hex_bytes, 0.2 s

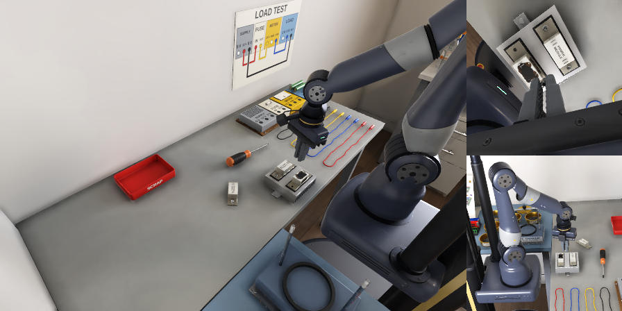R 226 516 607, -1 100 0, -49 -1 87, 8. Base. Camera 637, 3 65 76, 100 -5 0

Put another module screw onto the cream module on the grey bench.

9618957FE7ED7F3BFDFEE800800800
